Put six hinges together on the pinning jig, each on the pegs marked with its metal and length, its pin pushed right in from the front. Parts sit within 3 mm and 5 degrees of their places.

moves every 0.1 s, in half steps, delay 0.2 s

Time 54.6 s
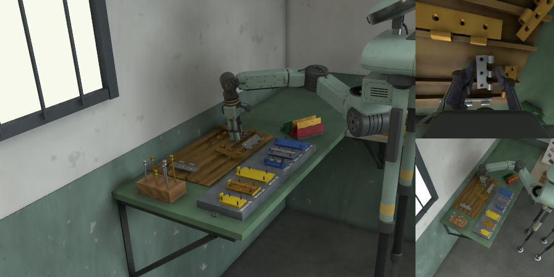C522 R520686706511599511544485589046e603628701

R500500500500500500481
hold
hold
hold
hold
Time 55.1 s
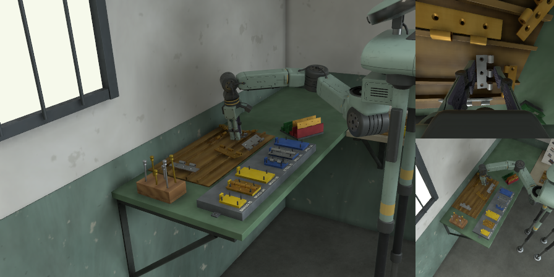C522 R520686706511599511544485589035e603628701

hold
hold
R500500500500500500490
hold
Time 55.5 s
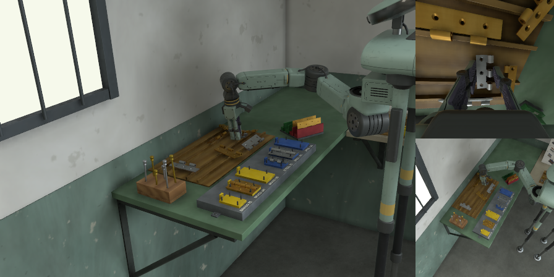C522 R520686706511599511544485589034e603628701

hold
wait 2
R500488500
R500474500
R502448494
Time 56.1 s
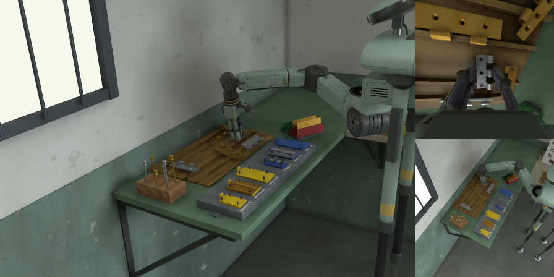C522 R520686706511599511544485589034e603628701

R505432481
R518444447502502501500
R529468412503504503500
R538486386505504505500
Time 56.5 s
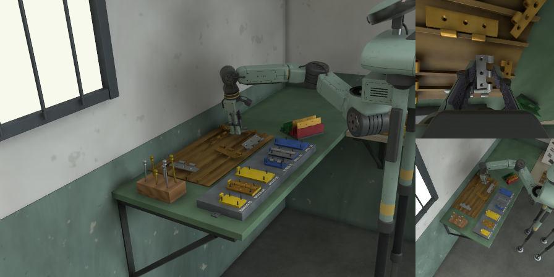C522 R520677704511599511544485589034e603623701

R542494372505504505500
R544498371505504505500
R545500369503506505500
R545500367502506507500
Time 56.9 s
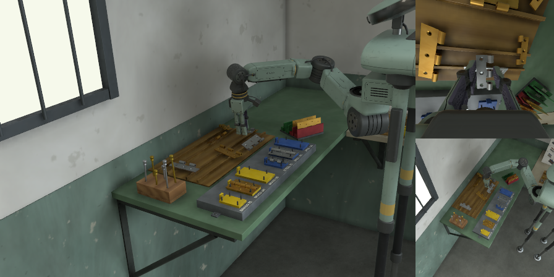C522 R527672684507599515547483587034e608618701

R545498369502506507500
R543498368502504507500
R542500370503504505500
R542500370503506505500
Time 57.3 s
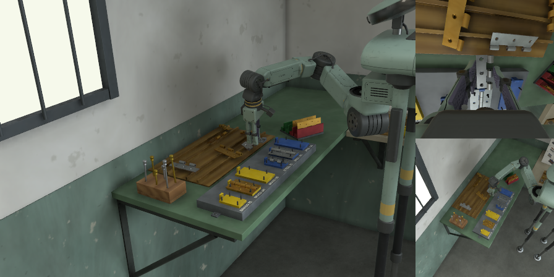C522 R536672657503598519551483584034e607614699

R543502373503506505500e424496468
R536508396501504504500e427512471
R523514427501502504500e444508475
R513514460499502502500
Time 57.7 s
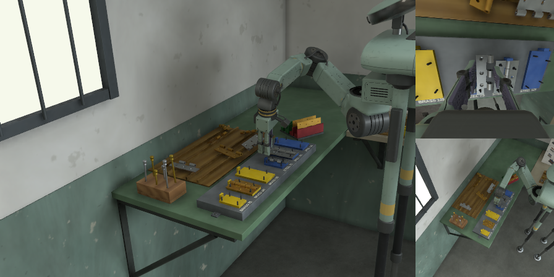C522 R544672631500598522555482582034e596609693

R505510483
hold
hold
hold
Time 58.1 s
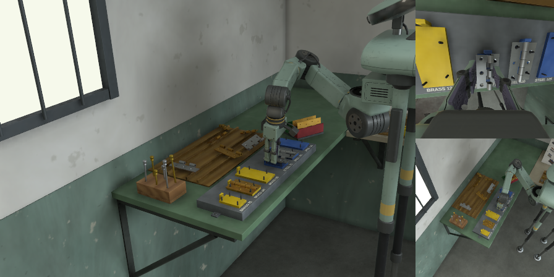C522 R548674621498597522556483581034e588610689

hold
hold
R500504500
R499508502
R500512500502500501500
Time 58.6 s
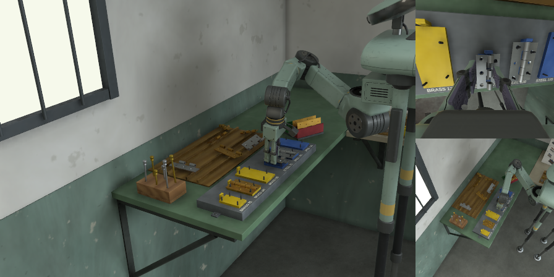C522 R548675621498598522556483581034e588610689

R500516500
R500518500
R500516500
R500510500
